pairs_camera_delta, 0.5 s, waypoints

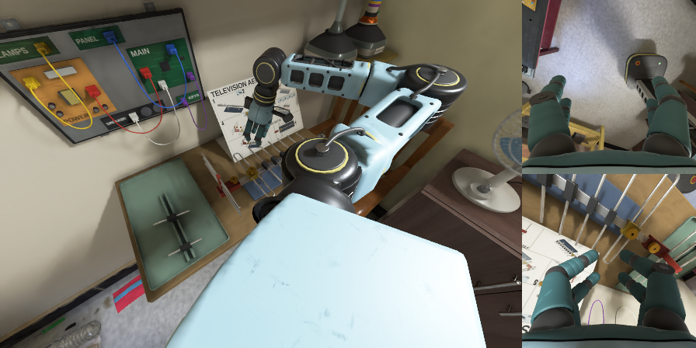R -15 -126 607, -17 56 81, -38 72 -57, 27, tips 18 -21 131, 19 22 131, -19 21 131, -19 -21 131. L -410 482 9, 0 62 79, 41 -72 56, 112, tips 19 66 131, 19 -66 131, -19 -66 131, -19 66 131. Base. Head -66 52. Camera 1416, 0 -62 -79

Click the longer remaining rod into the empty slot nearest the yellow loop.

R: position x=-185 y=+98 z=-64 rotation rx=-0.2 ry=-17.7 rz=-21.9 grip=-1 thumb thumb_x=+0 thumb_y=+0 thumb_z=+0 index index_x=+0 index_y=+0 index_z=+0 middle middle_x=+0 middle_y=+0 middle_z=+0 ring ring_x=+0 ring_y=+0 ring_z=+0 | L: position x=-1 y=+0 z=+0 rotation rx=+0.1 ry=+0.0 rz=+0.0 | base forward=+0 left=+0 turn_left=+0.0
